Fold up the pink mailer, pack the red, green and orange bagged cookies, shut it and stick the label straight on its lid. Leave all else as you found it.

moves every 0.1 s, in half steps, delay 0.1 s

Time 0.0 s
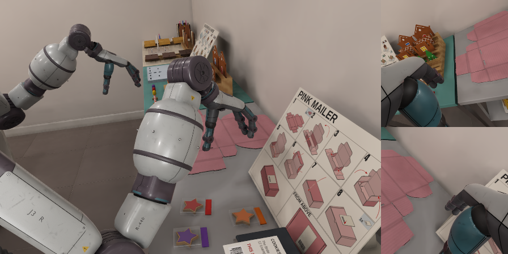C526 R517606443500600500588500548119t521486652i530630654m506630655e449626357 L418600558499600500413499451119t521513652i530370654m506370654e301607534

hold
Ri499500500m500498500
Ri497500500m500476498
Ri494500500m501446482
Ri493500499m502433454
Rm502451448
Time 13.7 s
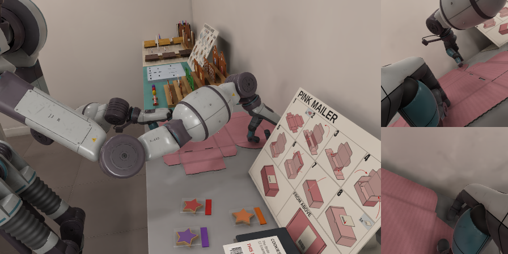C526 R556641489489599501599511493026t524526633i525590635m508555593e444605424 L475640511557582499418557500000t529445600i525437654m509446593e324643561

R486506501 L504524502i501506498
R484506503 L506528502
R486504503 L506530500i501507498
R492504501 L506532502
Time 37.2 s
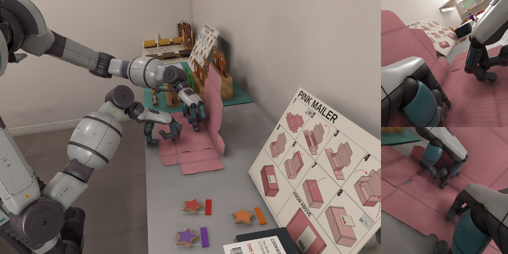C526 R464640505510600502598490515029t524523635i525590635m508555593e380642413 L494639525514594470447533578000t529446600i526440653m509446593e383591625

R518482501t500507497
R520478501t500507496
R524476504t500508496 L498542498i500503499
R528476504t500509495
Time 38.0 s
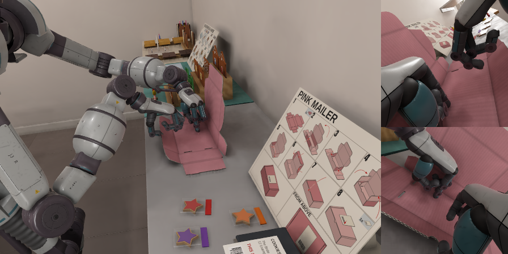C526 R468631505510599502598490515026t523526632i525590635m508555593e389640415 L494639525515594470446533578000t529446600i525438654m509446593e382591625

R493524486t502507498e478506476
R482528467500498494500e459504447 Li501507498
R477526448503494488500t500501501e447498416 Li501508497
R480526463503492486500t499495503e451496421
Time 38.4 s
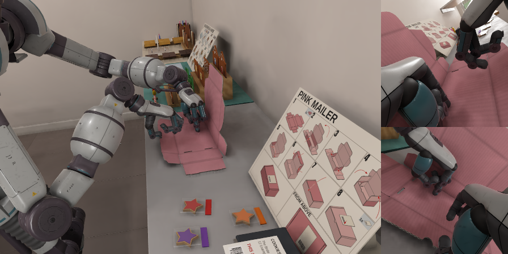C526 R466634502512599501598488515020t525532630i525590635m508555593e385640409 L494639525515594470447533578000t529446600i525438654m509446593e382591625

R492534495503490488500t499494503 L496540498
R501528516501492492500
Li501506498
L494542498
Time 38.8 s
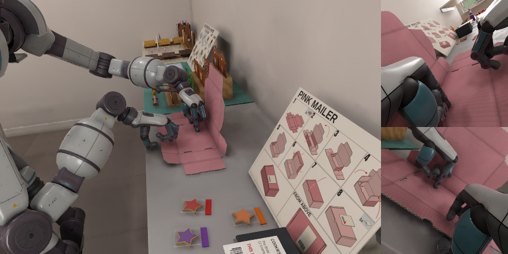C526 R463639498520598504596479521025t524527633i525590635m508555593e377640398 L495639524515594470446533578000t529446600i526440654m509446593e383591625

R502504500
R504504500
R516504493
R537506482502498502500 Li501505498
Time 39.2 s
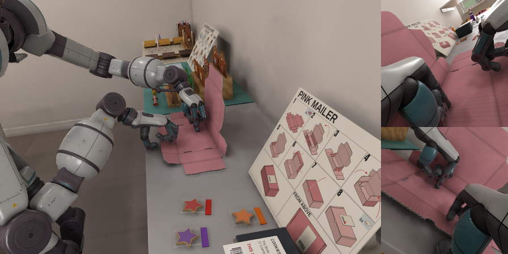C526 R463640499521598504596479521025t524527633i525590635m508555593e378640398 L495639525515594470446533578000t529446600i526440654m509446593e382591625

R548500475502494500500
R548488471502492498500 L496542498
R544474475502490494500
R539464483503488490500e529478462
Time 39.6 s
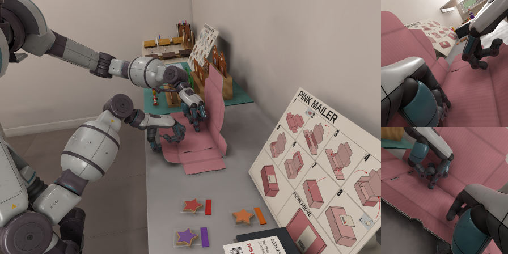C526 R472638493521598506594478525026t525526633i525590635m508555593e383636391 L495639524515594470446533578000t529446600i526440653m509446593e383591625

R541462493505488488500e530478468 Li501504499
R546464503505486488500
R551472511507484486500t497502499
R555482518507484486500 Li501506498
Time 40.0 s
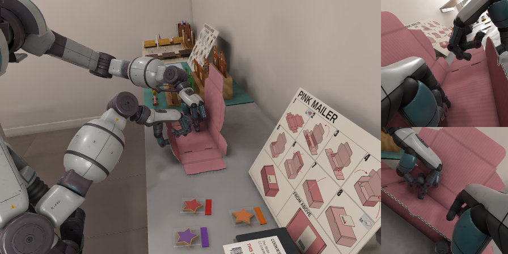C526 R478631493528595510590470532028t526524634i525590635m508555593e387633387 L495639525515594470446533578000t529446600i526439654m509446593e383591625

R557494518507484486500t497504497 Li501507497
R557508516509482485500
R547530511509484487500 Li501508497
R536548506507488488500t499502499 Li501506498
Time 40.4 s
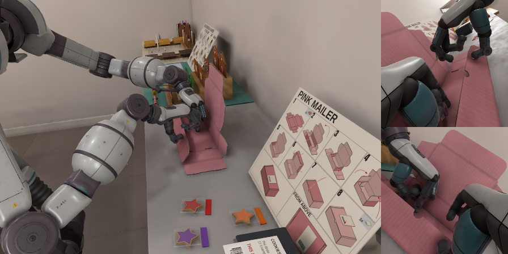C526 R489629496536591518582459541026t524526633i525590635m508555593e392630383 L495638525515594470447533578000t529446600i525438654m509446593e383591625

R524546506505492492500 Li502509496
R518538505t499500503 Li502509496
R518532505t500498505
Rt500497506 L500546500i502510496
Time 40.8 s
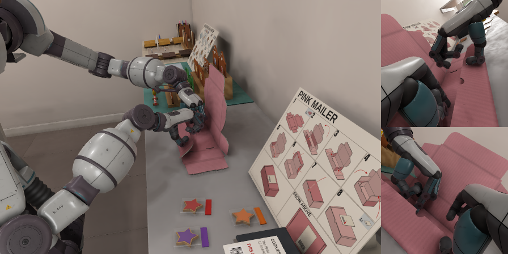C526 R492632497540589523577454544022t523530628i525590635m508555593e390629380 L494638524515594470447533578000t529445600i526438654m509446593e382591625

Rt501495506 Li501508497
Rt501495507 Li501510497
R518530505t501494507 Li501509497
Rt501493508 Li502510496
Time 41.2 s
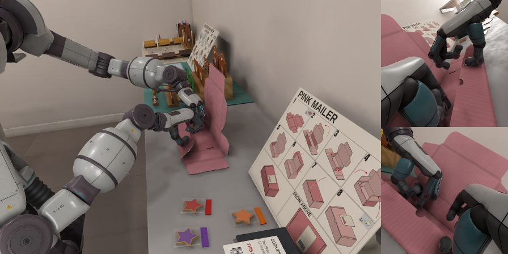C526 R492632497540589523577454544022t523530629i525590635m508555593e391629380 L494638524515594470447533578000t529445600i526441653m509446593e383591625

Rt502492507 Li501508497
Rt502492508 Li501506498
Rt503491508 Li501506498
Rt503490508
hold
R516534505t503489508
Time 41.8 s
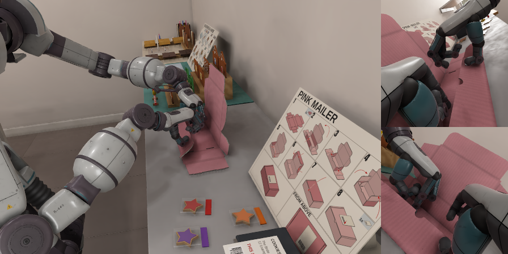C526 R492631497540589523577454544023t524529631i525590635m508555593e391629380 L494639524514594470447533578000t529447600i526441653m509446593e383591625

Rt503488508 Li501506498
Rt503488508
Rt503487508 Li501505498
Rt503487508
Li501504498
Rt503486507 Li501505498
hold
Rt503486507
hold
Rt503486506
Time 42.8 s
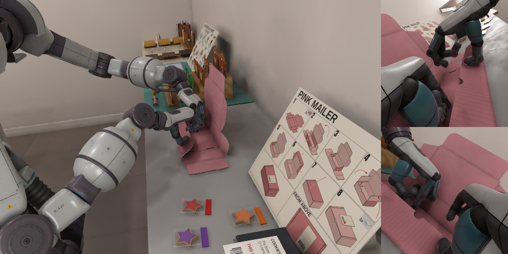C526 R492631497540589523577454544025t524527632i525590635m508555593e392629380 L494639524514594470447533578000t529447600i526442653m509446593e383591625

hold
Rt503486505 Li500504498
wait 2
Rt503487504
Li500503498
Li500502499
Rt503487503 Li500501499
Li500501499
Rt502487502 Li500500499
Li499499500
Rt502489501
Rt503489500 Li499498500
Li499497500
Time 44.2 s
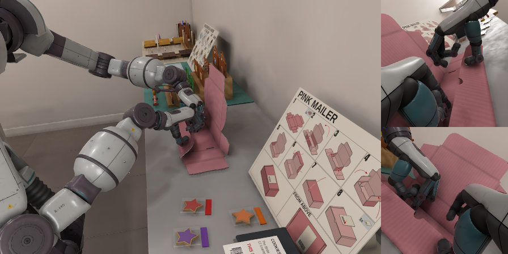C526 R492631497540589523577454545026t525526631i525590635m508555593e392629380 L493639524514594470447533578000t529447600i526441653m509446593e382591625

Rt502490499 Li499497500
Rt502490500 Li499496501
Rt502490501 Li499495501
Li498494501
Rt503489502
Rt503490500 Li498493501
Rt503489502
R506526500500502502500t503490500e492502497 Li498492501
R496506494498504506500t503490502 L506546498
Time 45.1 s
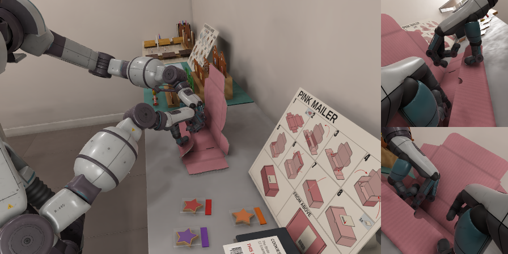C526 R492631497540589523577454545027t525525631i525590635m508555593e392628380 L493639524514594470447533578000t529447600i526440654m509446593e382591625

R485490487495504510500t502492500 Li498492502
R469484484495500514500t501495501 Li498491502
R459490479497496518500t501498499 L504544500i498490502
R456500475501490520500t500496501 Li498490502
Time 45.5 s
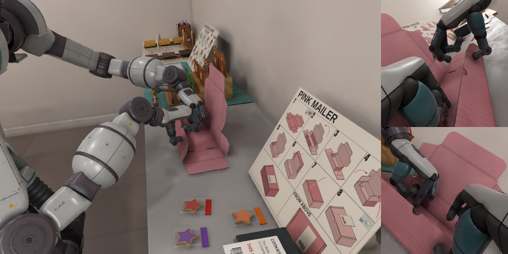C526 R488628494534592520580461545036t528516633i525590635m508555593e393627378 L493639524514594470447533578000t529447600i526440654m509446593e382591625

R464490466504484524500t497507500 Li497489502
R477466454504480526500t496509500
R489464461505482522500t497510500 Li497488502
Rt498506499
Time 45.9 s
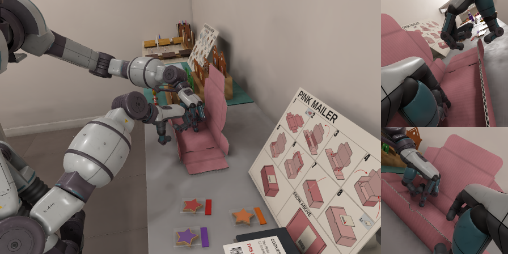C526 R478622486516596525580473554030t525522634i525590635m508555593e397616363 L493639525514594470447533578000t529446600i526440654m509446593e382591625

Rt499503500 Li497487502
hold
R506506500 Li497487502
R506506498 Li497487502
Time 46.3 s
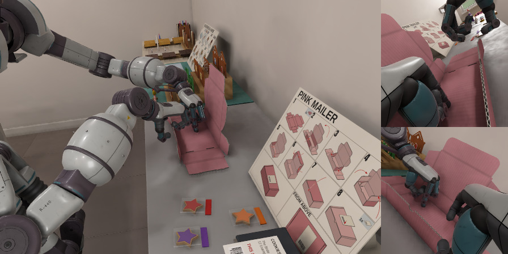C526 R477621485512596526579475555026t524526633i525590635m508555593e398615362 L493639525514594470447533578000t529446600i526439654m509446593e382591625

hold
R510510499 Li497486503
R512512499
hold
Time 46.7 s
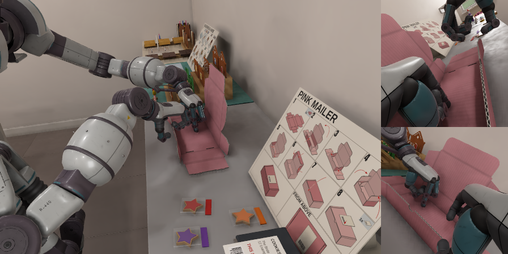C526 R477621485512596526580475555026t524526634i525590635m508555593e398615362 L493639525514594470447533578000t529446600i526439654m509446593e382591625

Li497485503
hold
hold
R530500474497488512500t500497501i499503501
R552494447497476522500t497494507i498505507 Li497484503
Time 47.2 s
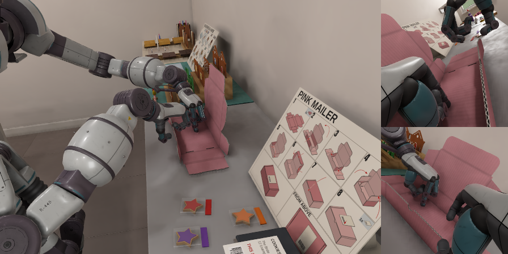C526 R478622485511596526579476556026t524526634i525591635m508555593e398615362 L493639525514594470447533578000t529446600i526439654m509446593e382591625

R567486432498472526500t496491512i497509512
R566490434500472526500t497492514i497509514 Li497484503
R568496438501476522500t499494510
R568508442499482516500t498496505
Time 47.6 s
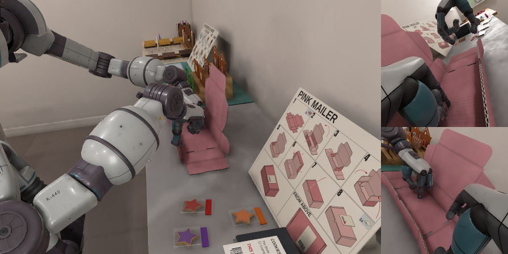C526 R490618470488596524568491573043t520515649i521603650m508555593e411598353 L493639525514594470447533578000t529446600i525437655m509446593e382591625

R572532449500494504500t499497501 L506542496
R573556453501506492500t499500500
R573570457501512486500t502500500
R577568463501514486500t501501500 Li497486502
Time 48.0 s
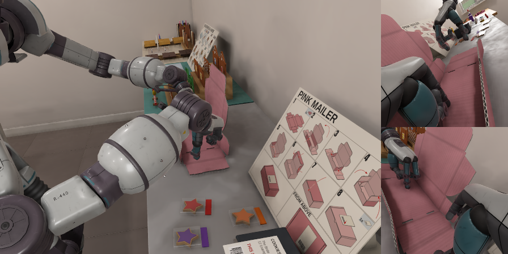C526 R503625460489596524567490573045t519513650i521602651m508555593e412597352 L493639525514594470447533578000t529446600i525437655m509446593e382591625

R587552492t501501500
R588532526498504498500t501500500
R556518560498500500500
R511512575500498500500t500499500
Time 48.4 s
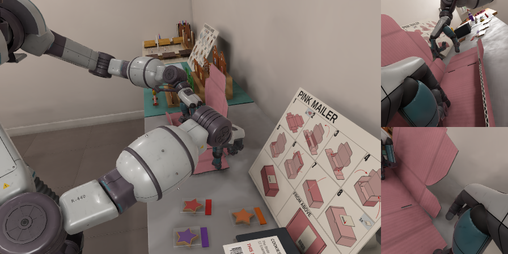C526 R520634463493597525570487570044t521514650i521602651m508555593e418601362 L493639525514594470447533578000t529446600i525436655m509446593e382591625

R469508546500498498500 Li497488502
R443506508496496496500
R434506492492494495500 Li497489502
R434508502490488497500
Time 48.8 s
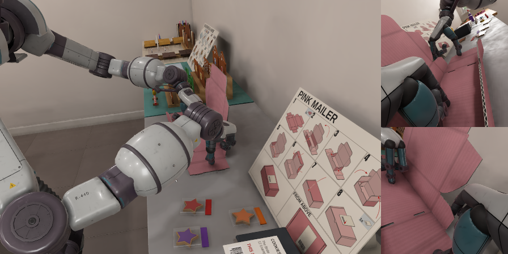C526 R509634468495597522568487572045t521514650i521603651m508555593e414603360 L493639525514594470447533578000t529446600i525436655m509446593e382591625

R447508521486482497500i501499500 Li498489502
R458508535480478495500 Li498489502
R475506548479476491500 Li498490502
R488506557477476486500
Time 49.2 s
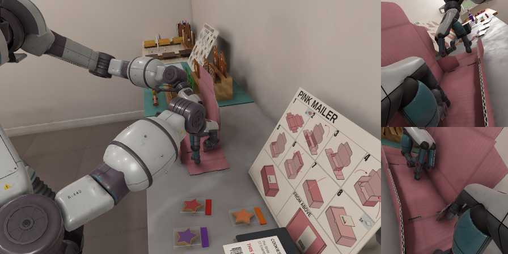C526 R499634474499600509556493583044t521513650i521602651m508555593e416602361 L493639525514594470447533578000t529446600i525437655m509446593e382591625

R504506560477476482500i501500501
R516506559479478479500
R526508556482480475500
R533510550484482475500
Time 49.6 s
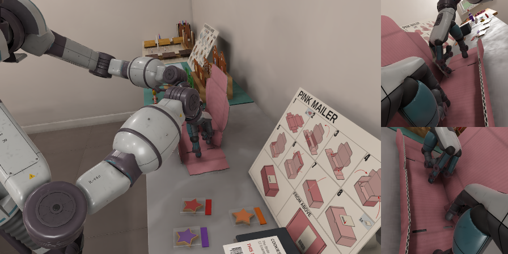C526 R500635484512599496543499590044t521513650i522601652m508555593e423603369 L493639525514594470447533578000t529446600i525437655m509446593e382591625

R526506530489490485500
R513506509496496496500i499501499 Li498491501
hold
R506506498502500500500
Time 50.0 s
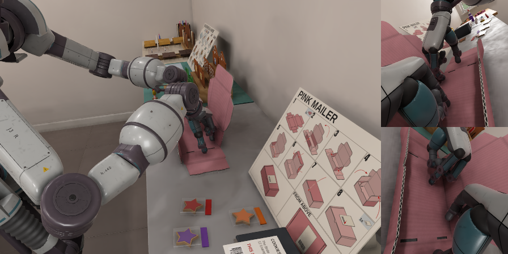C526 R504635489522597490537501593044t521514650i522602652m508555593e428603375 L493639525514594470447533578000t529446600i525437655m509446593e382591625

hold
hold
R486506469500498500500i499501500
R468506436500496500500
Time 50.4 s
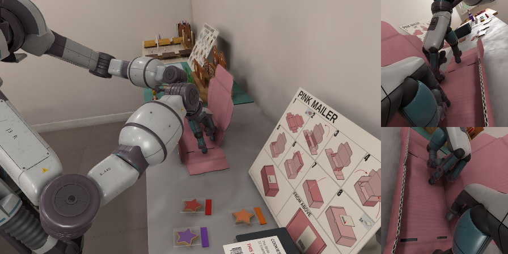C526 R504635489522597491536500593044t521513650i521602651m508555593e427603375 L494639525514594470447533578000t529446600i525437655m509446593e382591625

R470504412500494500500
R480500408502490498500i501500500
R478500410504490498500e448452406
R465504416504492498500 Li498491501
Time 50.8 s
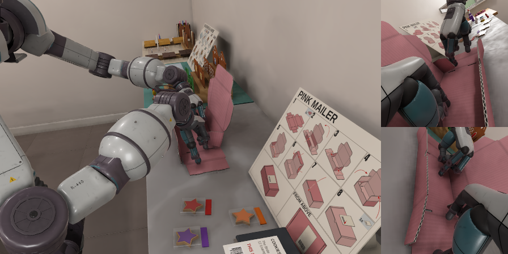C526 R497635471525597493531499595044t521513650i521602651m508555593e418598359 L494639524514594470447533578000t529446600i525437654m509446593e382591625

R453502419504492496500
R449502422504494496500
R449502426504494498500
R444504434504492498500
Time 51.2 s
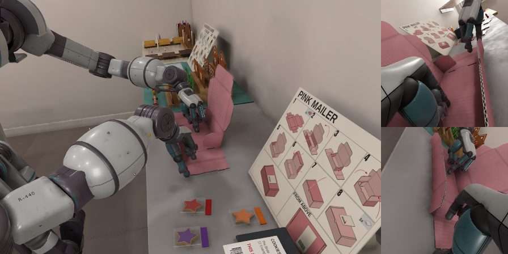C526 R486634454529596497526495596044t521513650i522602651m508555593e404587339 L494639525514594470447533578000t529446600i525437654m509446593e382591625

R433506459504492498500
R426506493502494498500
R445506538500496498500 Li498492501
R481506571500498500500 Li498492501
